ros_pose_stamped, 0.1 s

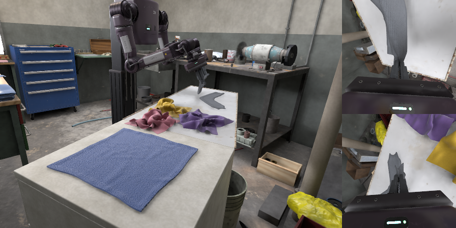R 562 -157 937, 44 11 -89, -67 -62 -41, 3. L 482 140 937, 44 12 -89, -88 22 -41, 4. Base. Camera 910 -1280 1160, -40 85 -34, 90 44 4
right_pose: {position: {x: 0.5616, y: -0.1568, z: 0.9375}, orientation: {x: -0.882, y: 0.410, z: -0.180, w: 0.148}}
right_gripper: {position: 0.0035}
left_pose: {position: {x: 0.4819, y: 0.1400, z: 0.9374}, orientation: {x: -0.617, y: 0.751, z: -0.099, w: 0.214}}
left_gripper: {position: 0.0037}
base: {forward: 0.0000, left: 0.0000, turn_left: 0.000}

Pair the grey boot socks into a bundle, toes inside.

right_pose: {position: {x: 0.5751, y: -0.1595, z: 0.9392}, orientation: {x: -0.878, y: 0.409, z: -0.192, w: 0.158}}
right_gripper: {position: 0.0036}
left_pose: {position: {x: 0.4975, y: 0.1380, z: 0.9393}, orientation: {x: -0.613, y: 0.751, z: -0.102, w: 0.224}}
left_gripper: {position: 0.0039}
base: {forward: 0.0000, left: 0.0003, turn_left: 0.000}
